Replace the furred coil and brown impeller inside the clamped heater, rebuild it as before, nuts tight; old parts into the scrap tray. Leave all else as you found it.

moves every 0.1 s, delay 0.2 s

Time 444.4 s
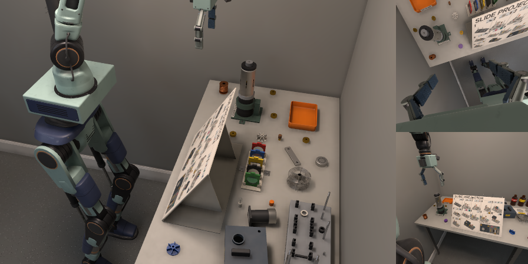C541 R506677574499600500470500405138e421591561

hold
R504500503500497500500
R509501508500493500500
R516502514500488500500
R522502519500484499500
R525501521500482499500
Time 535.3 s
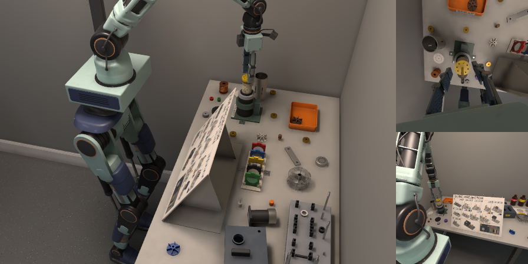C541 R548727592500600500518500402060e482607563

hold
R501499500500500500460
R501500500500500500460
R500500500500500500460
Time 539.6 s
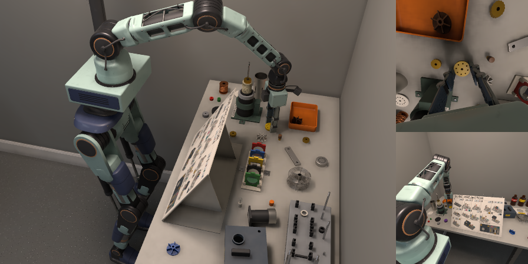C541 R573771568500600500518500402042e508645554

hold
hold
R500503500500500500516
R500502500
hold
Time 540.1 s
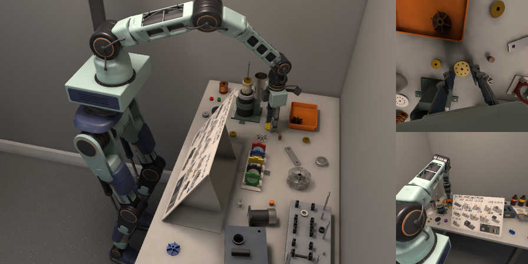C541 R573771568500600500518500402042e508645554

hold
hold
hold
hold
R499493500
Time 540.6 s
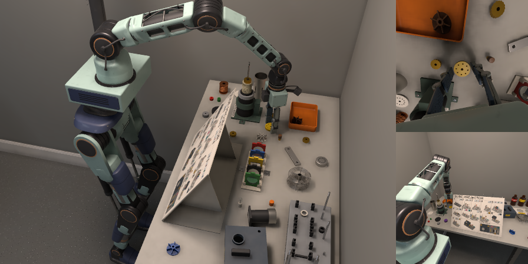C541 R573771568500600500518500402057e508645554

R500484500
R500468500
R500455500500500500486
R500448500500502500500
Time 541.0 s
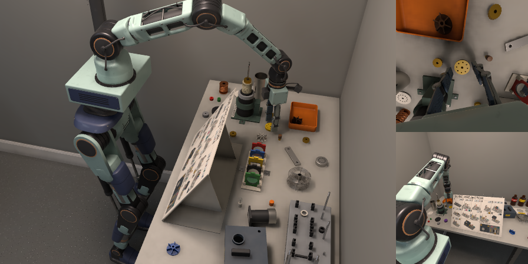C541 R573767568500600500518500402058e507643554

R500447500500507500500
R500447500501520501500
R500447500501532501500e484475506
R501446500500538501500e484476509
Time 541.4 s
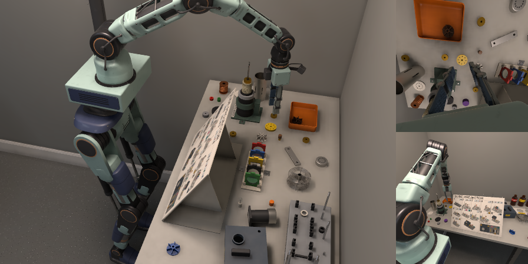C541 R573744568501600500509500400044e500629554

R499447501500540501500e485478512
R495449505500543501500
R490451511500547500500
R480460520500550500500
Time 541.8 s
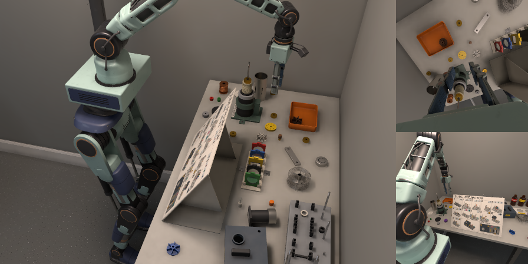C541 R572721569500600500453500412044e493618558

R471472528500551501500
R465486534500547501500
R463496536500543500500
R467504532501539500500
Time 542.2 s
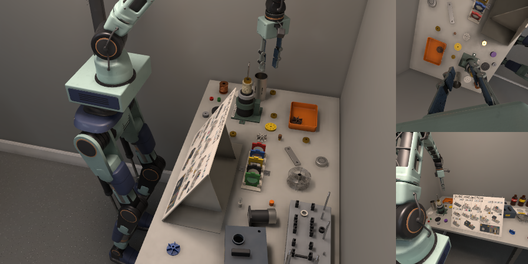C541 R562705579500600500405500468044e482607567

R474512525501536501500
R485528515501536501500
R494540506500536501500
R499540501500531501500
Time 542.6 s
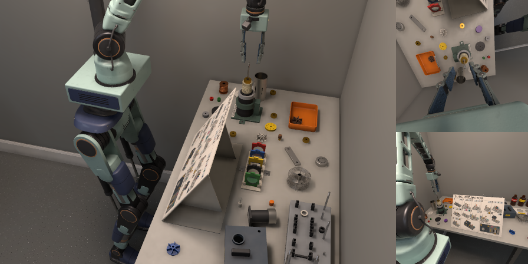C541 R549708591501600500404501526044e472600575

R500534500500523500500
R499525500500513500500
R499518500500505500500
R500514500e506505497
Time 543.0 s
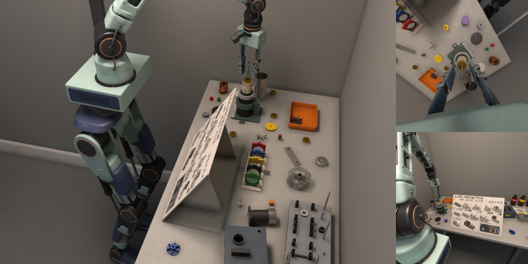C541 R548726592499600500423500564044e478605581

R500512500500500499460
R500507500500499499460
R500502500500499500460
hold
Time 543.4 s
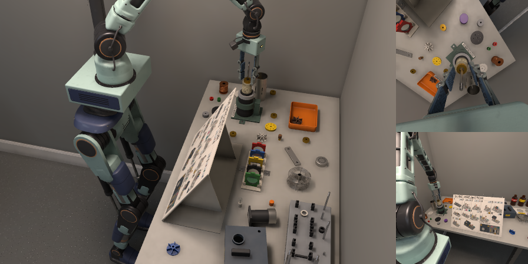C541 R548731592500600500424500565044e480606580

hold
R500500500500500500460
R500500500500500500467
hold
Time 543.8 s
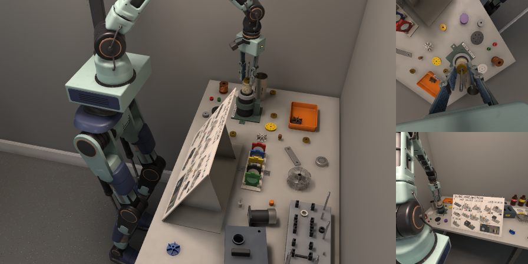C541 R548731592500600500424500565030e481607580

hold
hold
hold
hold
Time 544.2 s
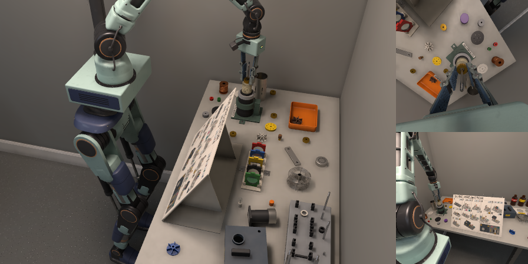C541 R548731592500600500424500565029e481607580

R500500501500476500500
R500500501500451500500
R499500501500441500500
R499500501500440500500
R499499501500441500500
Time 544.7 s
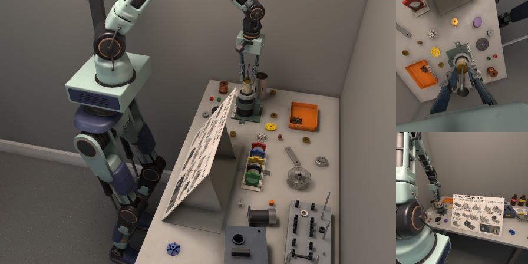C541 R548731592500600499403500523028e481607578

R499499501500441500500
R499499501500442500500
R499499501500442500500e505504480
R499499502500440500500
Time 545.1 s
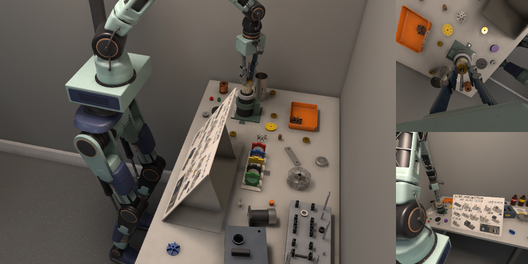C541 R548731592501600500421500438028e482607570

R499499502500441500500
R499499502500442500500
R499499502500441500500
R499499502500441500500e505509479
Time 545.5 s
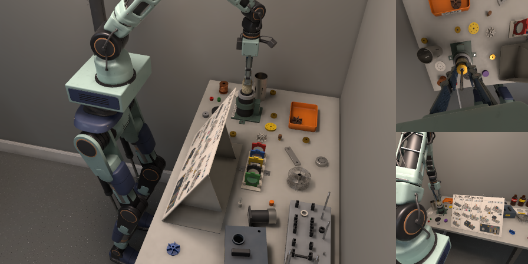C541 R548731592501600500510500400028e484609560

R499499502499441500500
R499499501500441500500
R499499501500441500500
R499499501500440499500
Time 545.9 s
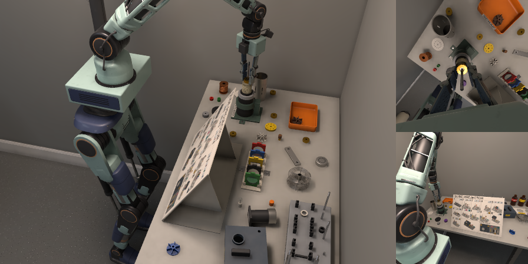C541 R548731592500600500577500436028e486612554

R499499502500441499500e505512479
R499499502500442499500
R499499501500440499500
R499499501500441499500
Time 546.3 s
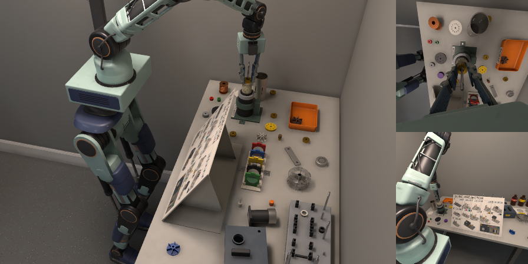C541 R548731592500600499595500531028e489618544

R499498501501446500500
R499498501501466500500
hold
hold
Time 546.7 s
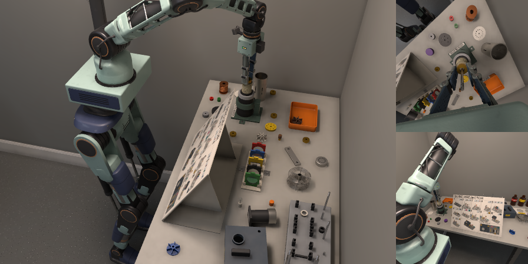C541 R548731592500600500552501585028e490623539

hold
R499500502501500500515
R499501502501504500500e501502498
R500501501500525500500e498496504
R501501499500547500500
